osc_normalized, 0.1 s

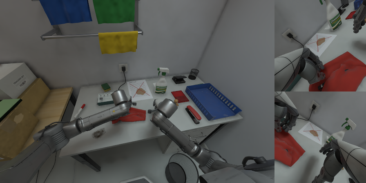R 531 -235 815, 6 -1 -100, 98 -21 7, 94, tips 10 -4 134, 25 106 136, 6 108 135, -11 108 131. L 618 -46 794, -5 2 -100, -94 35 6, 10, tips 16 -37 134, 25 -64 135, 7 -64 135, -11 -64 131. Base. Head -11 43. Camera 136 -17 1411, 72 -15 -68, -20 -98 0

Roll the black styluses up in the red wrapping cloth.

[0.000, 0.000, 0.000, 0.000, 0.000, 0.000, -0.48, 0.004, 0.017, 0.003, 0.000, -0.023, 0.002, 0.000, -0.022, 0.000, 0.000, -0.023, 0.000, 0.007, -0.041, -0.041, 0.000, 0.000, 0.000, 0.81, 0.000, 0.000, 0.000, 0.000, 0.000, 0.000, 0.000, 0.000, 0.000, 0.000, 0.000, 0.000, 0.000, 0.000, 0.000, 0.000, 0.000]
